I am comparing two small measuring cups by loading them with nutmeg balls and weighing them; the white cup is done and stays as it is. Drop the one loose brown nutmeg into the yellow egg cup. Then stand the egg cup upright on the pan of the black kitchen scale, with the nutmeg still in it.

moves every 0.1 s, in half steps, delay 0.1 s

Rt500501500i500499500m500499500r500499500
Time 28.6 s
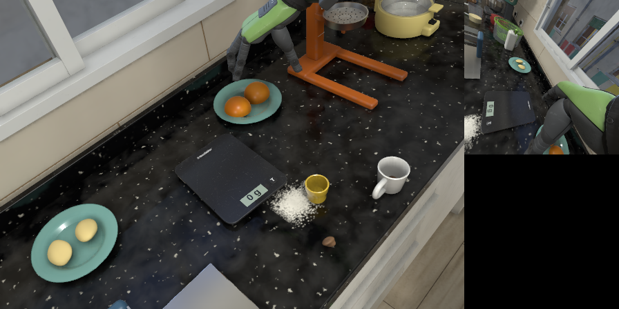C547 R503611405500600500400500502096t515488623i521606624m504606625r487607622e577513393

R507502496499500503500t500509501i500491501m500491500r500491500
R517504489499500507500t500511501i500487501m500488500r500488500
R530510480497500513500t500515501i500486501m500488500r500488500
R540516473496502518500t500513500i500488500m500488500r500488500
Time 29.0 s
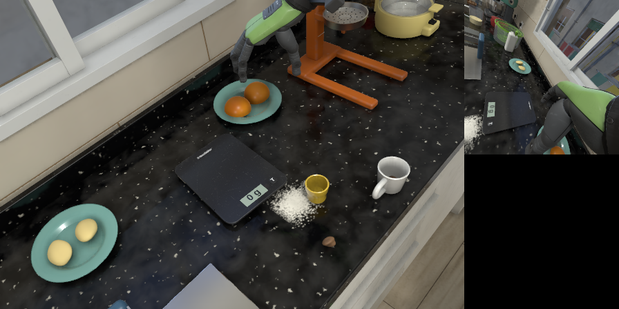C547 R505612403495600499400495502079t515499624i521593626m504595625r488595622e583514396

R548522462496504522500t500512500i500489500m500488500r500488500
R551528454497506526500t500512500i500490500m500488500r500488500
R548530449497508526500t500505500i500495500m500490500r500494500
R542532445498510523500t500504500i500495500m500495500r500495500
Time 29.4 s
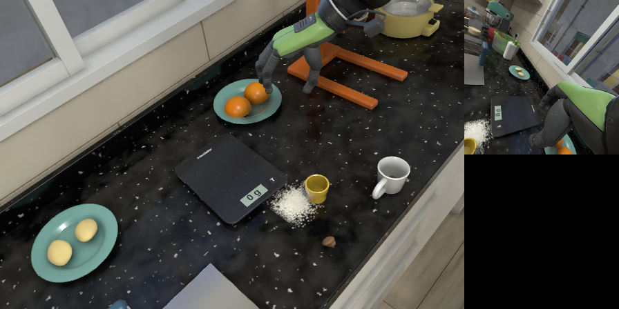C547 R515618395478598498403479506052t515513624i521580626m504581625r488581622e604529404

R537532444498512519500t500503500m500497500r500496500
R532532444499514516500i500497500r500497500
R528532444500516513500t501512499i500493499m500496499
R522534442501516511500t500503500i500498500m500499500
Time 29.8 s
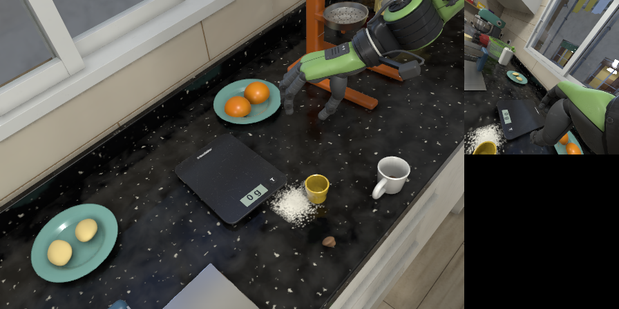C547 R521624383467594500407467516044t515518624i521576625m504577625r488578622e622554402

R520534441501516506500t500499500i500501500
R516534438501516502500
R512534436499516498500
R507534434498516492500i500501500
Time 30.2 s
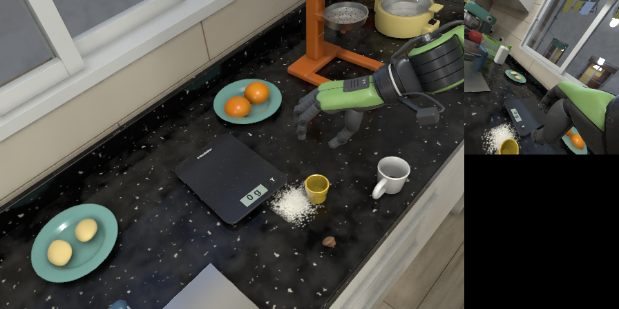C547 R524631371465594505410465526044t515517624i521577625m504577625r488578622e632583387

R505536430498516487500t500499500
R503540427497514481500
R500546424494510474500
R498548425494506470500
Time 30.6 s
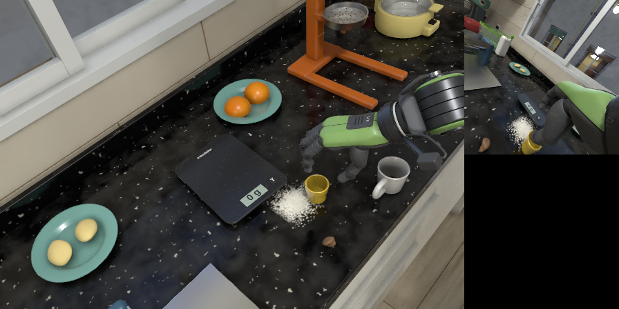C547 R525639357478597505409477536045t515517624i521577625m504577625r488578622e630605363

R496544435494502470500
R498534447494500474500
R499526462496498479500
R500516473497498486500
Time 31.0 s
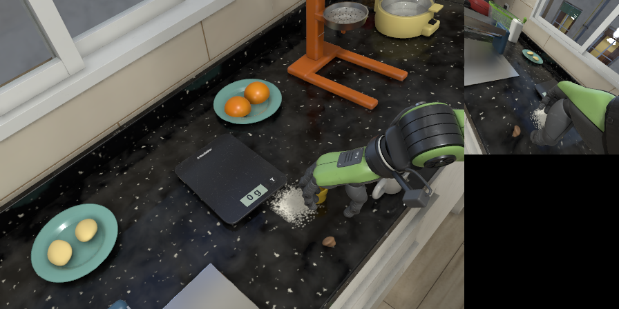C547 R525647345496600501407496537045t515517624i521577625m504577625r488578622e622614346

R499508485498498492500
R499504494498500496500
hold
hold
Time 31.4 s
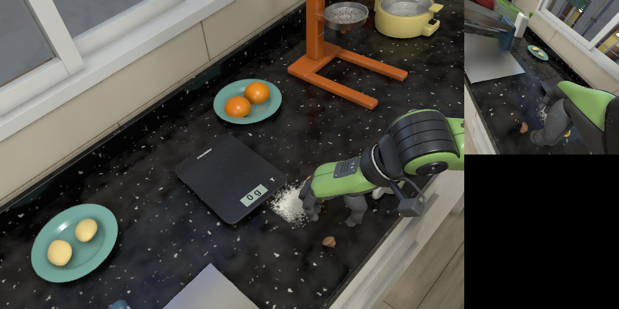C547 R525648343500600500407500536045t515517624i521577625m504577625r488578622e620615343

R500502500t500501500i500499500m500499500r500499500
R498518496500496500500t500503500r500496500
R498538492500492500500t500508499i500496499m500498499
R497556490500490500500t500502500i500499500m500499500
R496564491500492500500t500506500i500496500m500497500
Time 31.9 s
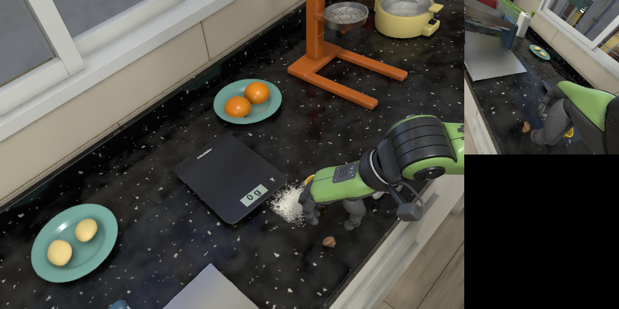C547 R524653342500600500406500533039t515521624i521575625m504575625r488575622e621615341

R497562495500494500500t500501500i500500501m500500501
R498550496500494500500t500506499i500496500m500498500
R500534500t500497500i500501500m500499500
R500522500m500499500
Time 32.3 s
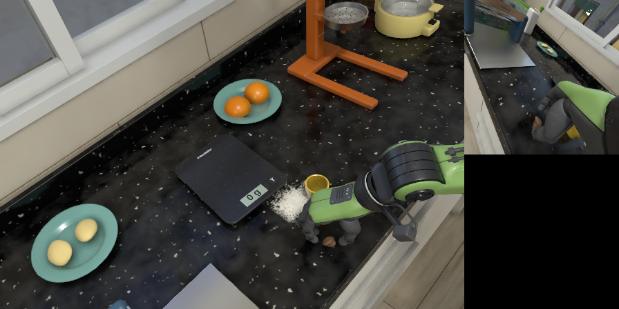C547 R524665341501600500404500529033t515525624i521572625m504574625r488574622e621616339

R502510499t500495501
R502504499
hold
Rt500505500i500496500m500495500r500495500
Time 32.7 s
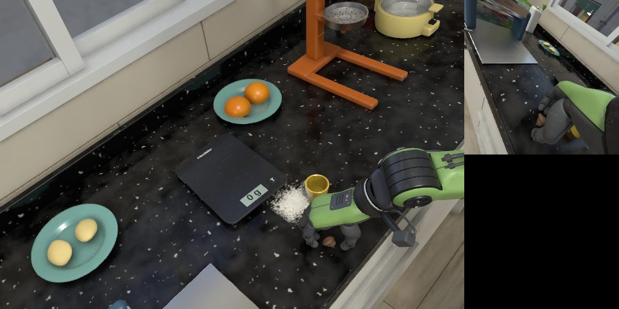C547 R524667341500600500404500528039t515520625i521574625m504573625r488574622e621616338

Rt500513500i500488500m500488500r500488500
Rt500513500i500488500m500488500r500488500
Rt500508500i500491500m500495500
Rt500505498i500497499m500498499r500494500
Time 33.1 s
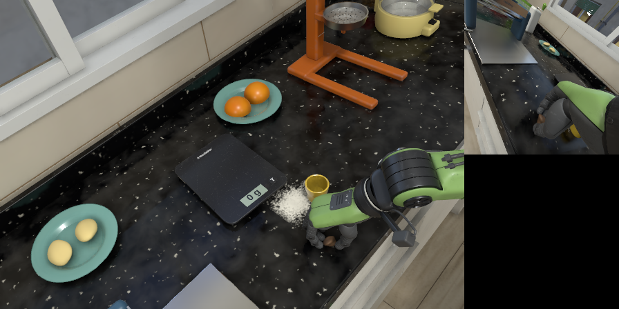C547 R524667341500600500404500528016t515531625i521563626m504562626r488562622e621616338

Rt501510496i500495498m500497498r500495500
Rt501512496i500493497m500495498r500498500
Rt500507498i500495499m500496499r500497500
Rt500505499m500495499
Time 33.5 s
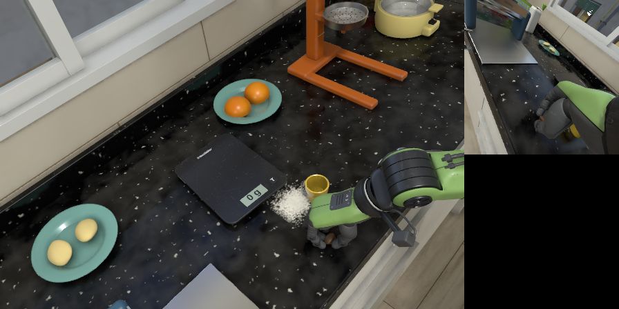C547 R524667342500600500404500528006t516538622i521557623m504562625r488558622e621616338

Rt499502500
hold
R500496500t499503499m501495498
R500482500501500502500t499504499i500499500r500499500
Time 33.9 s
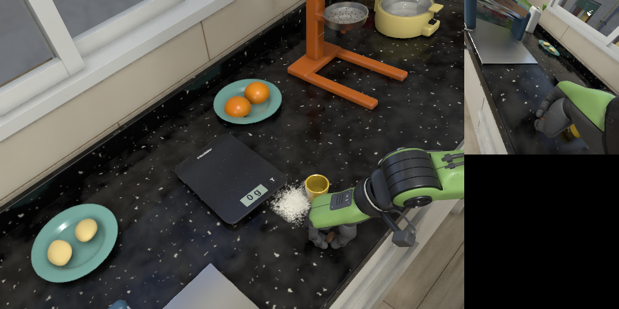C547 R524666342500600500404500529006t516537623i521556624m504560625r488556622e621616338

R500464500501502502500t499505499
R500444504500506500500
R498428514500512500500m500495498r500499500
R497422535500522500500t499506498i500498499m500494498
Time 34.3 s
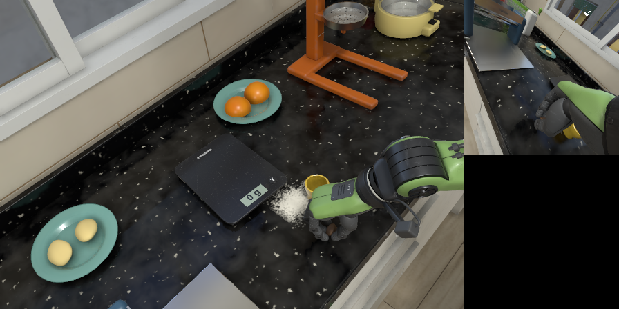C547 R524656343500600500405499532005t516538623i521556624m504560625r488555622e621615341

R498426555500530500500
R497446569500536500500
R497470575500538500500t499508498i499498500m500493498
R498488577499538498500
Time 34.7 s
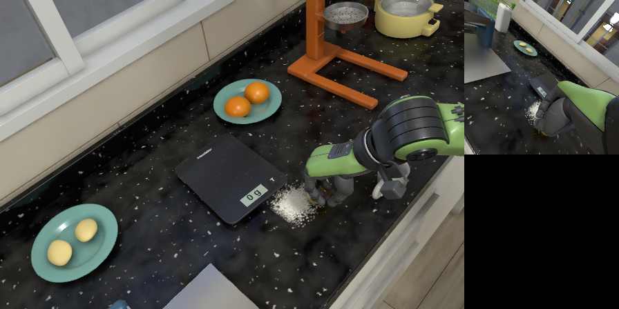C547 R524645355499600500416500554004t516538623i521555623m504560625r488555622e617612353

R497494575502536499500m500493497r500499500
R498498564502530499500t498506498m500494498r500498500
R499500552500524500500t497501499i501501500m501495498
R500500536500518500500t498499500i501502501
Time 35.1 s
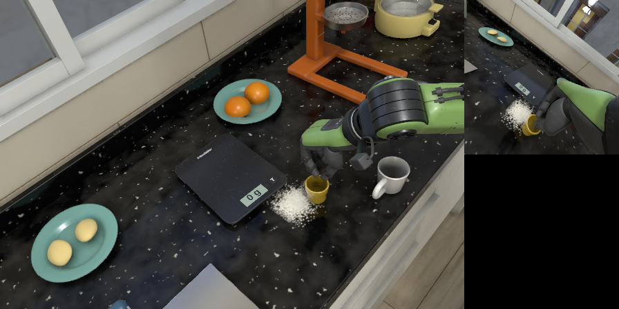C547 R523645368500600500429500571004t516538624i520555624m504560626r488553622e614608360

R499498525500512500500t498500500
R500498513m500496499
Ri500501500
R501500502500500500500t500502499m500498499
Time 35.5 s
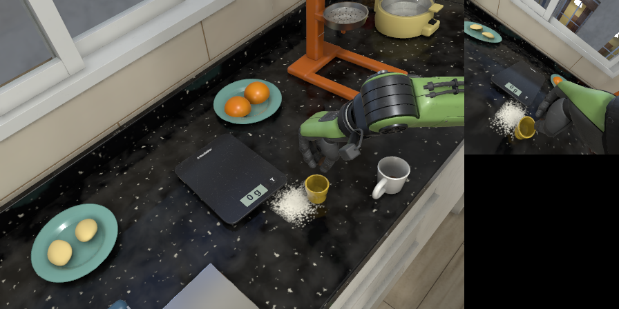C547 R523644372500600500434500575008t515535624i521557625m504559626r488553622e614607362

hold
R500502500t500501500i500501500m500498499
R496508496500496500500t500503499
R492516493500492500500t500505499i500499500
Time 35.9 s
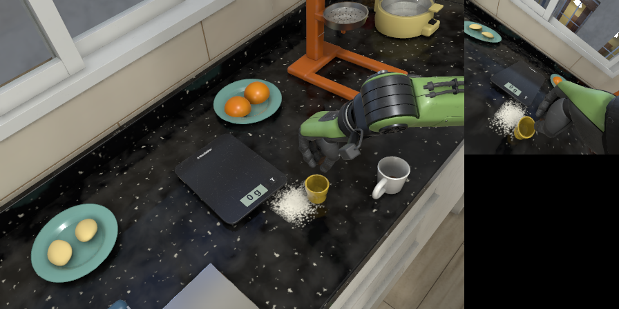C547 R523645371500600500433500574009t515535624i521558625m504559626r488553622e614607362

R488526490500488500500m500497499
R487534488500484500500
R490536489500486500500t499503500
R495534494500488500500t499501500
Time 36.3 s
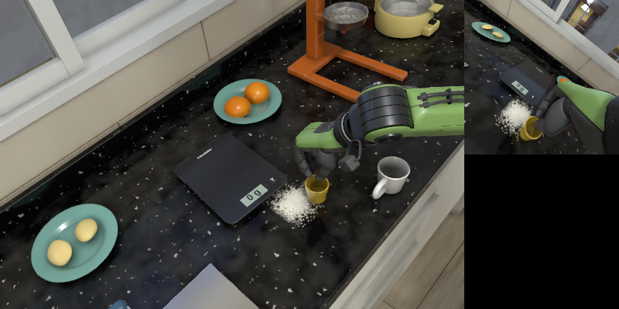C547 R521651370500600500426500568007t516536624i521557625m504559626r488553622e613609359

R496526497i500501500
R499518498500496500500t499501499m500498499
R499508498500498500500t500501500m500499500
Rt501500500m500501500r500501500
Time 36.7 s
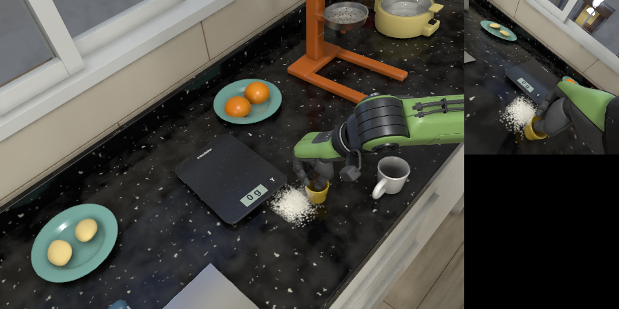C547 R520655369500600500424500565008t516535624i521557625m504559626r488553622e614610357

Rt500498500i500502500m500503500r500503500
Rt500497500i500503500m500504500r500504500
Rt500496500i500505500m500505500r500505500
Rt499488500i500512501m500511500r500515500
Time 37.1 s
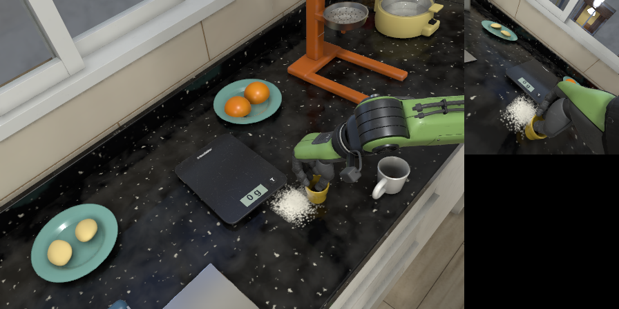C547 R520655369500600500424500565014t516532625i521560625m504563626r488557622e614610357

Rt499481500i500520501m500513500r500519500
Rt499477500i500523501m500517500r500523500
Ri500516500m500515500
Rm500510499r500512499
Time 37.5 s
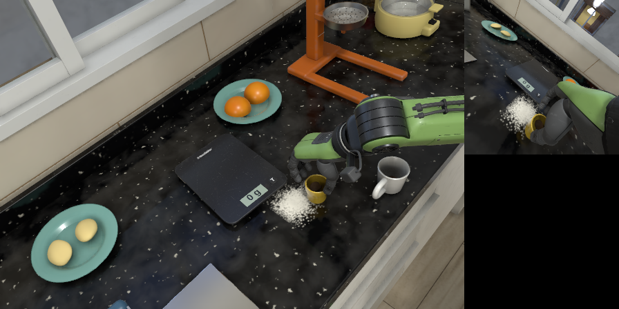C547 R520655369500600500424500565058t515510625i521584626m504582626r488581622e614610357

hold
Rr500504500
hold
hold
hold
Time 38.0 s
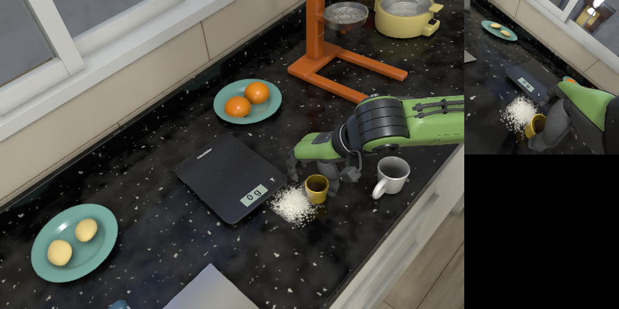C547 R520655369500600500424500565064t515507625i521586626m504586625r487587622e614610357

R504512504
R511524508500498500500
R511528508
R506522504500496500500
R502514499
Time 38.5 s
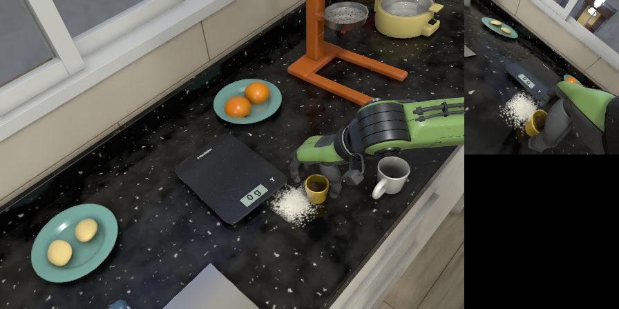C547 R522660370500600500423500564064t515507625i521586626m504586625r487587622e616610357

hold
R500500500
Rt500503500i500497500m500496500r500496500
Rt500511500i500489500m500488500r500488500
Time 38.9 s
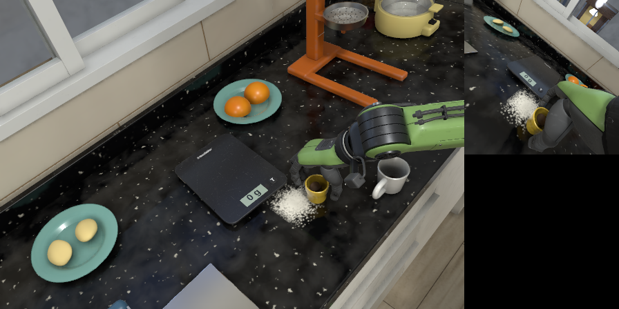C547 R522661370500600500422500563063t515507625i521586626m504585625r487587622e616610357

Rm500488500r500488500
Rt500510500i500489500m500489500r500488500
Rt500508500m500495500r500495500
Rt500499500i500499500m501500500r500495500
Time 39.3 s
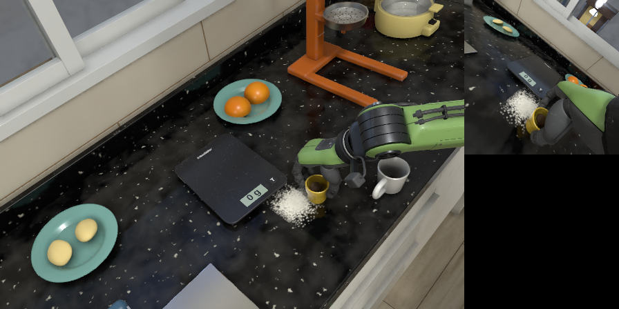C547 R522661370500600500422500563041t515517625i521574626m503574626r487572622e616610357

Rt501504499i500497499m501499499r500497500
Rt501510498i499494499m500497499
Rt501509498i499495499m500497499
Rt501510498i499495499m500497499r500499500
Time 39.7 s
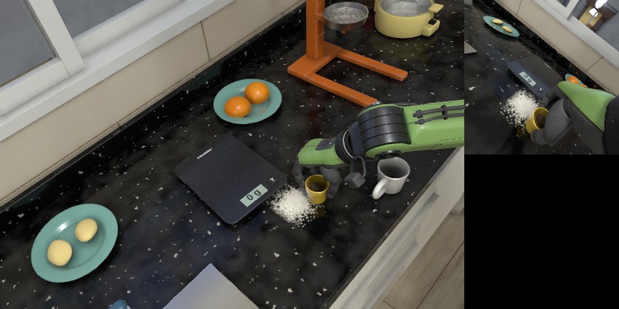C547 R522661370500600500422500563040t515518624i521573626m504574625r487569622e616610357

Rt500507499i500495499
hold
hold
R498482501500504500500
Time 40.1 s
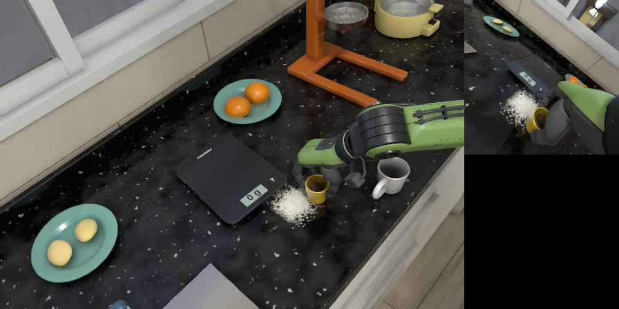C547 R522661370500600500422500563041t515518624i521573625m504574625r488569622e616610357

R495464503500510500500t500510499i500493499m500495500r500498500
R481446507500514500500
R466440513500516500500
R434450524500514500500
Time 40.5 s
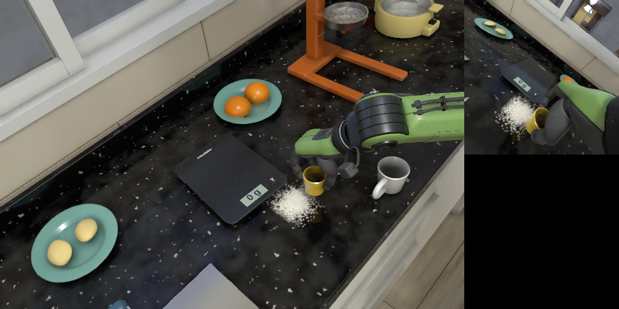C547 R519652372500600500428500569039t515518624i522572625m504573626r488567622e611609359

R410468534500510500500
R395488541
R397496540500498500500t500511498m501494498r500498499
R402498540501496502500t500513498
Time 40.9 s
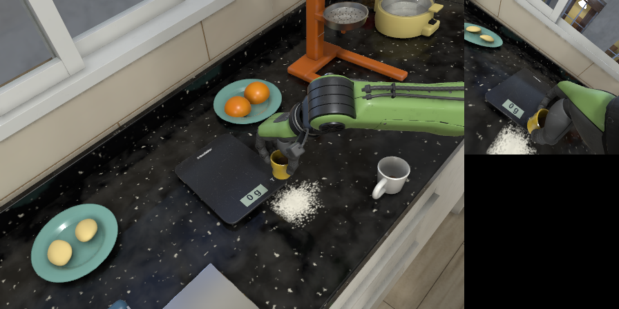C547 R499648380501600499431501572038t515519624i522571625m504573626r487567622e591606357

R410498539501494502500t500514498i499495499m501493498r500497499
R420500536501492502500t500514497r500498500
R427502532501492502500
R436504528501492502500m500493498
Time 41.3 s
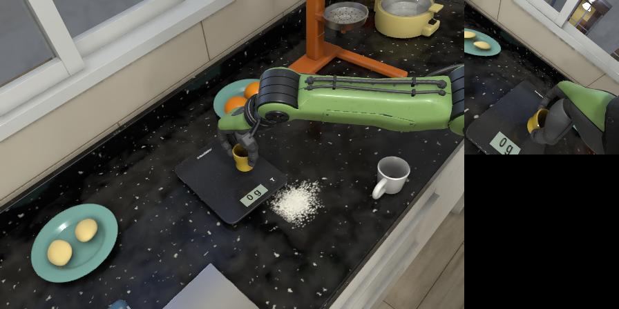C547 R482648387500600500428500569038t515519624i521571625m504573626r487566622e573598355

R447508524501492502500
R463512516501494502500
R477514512500494500500
R487512506
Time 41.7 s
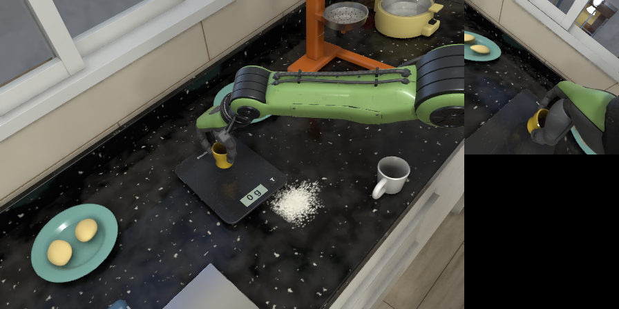C547 R473650390500600500425500566038t515519624i521571625m504573626r487566622e562590354

R493510504501496502500
R496506502501498502500t499511498i500496499m501494498r501499499
Rt499509499i500497500
hold
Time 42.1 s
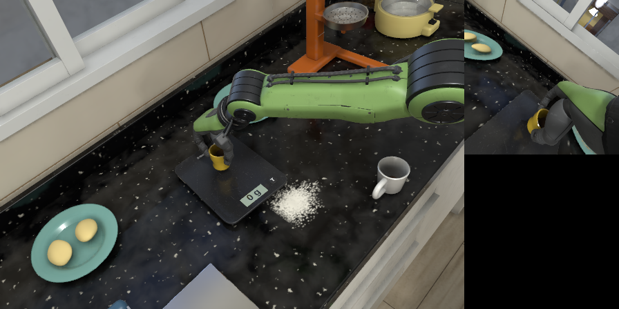C547 R472652391500600500424500565038t515519624i521571625m504573626r488567621e560588353

hold
R503504501m500495498
R502510499500498500500
R500516500
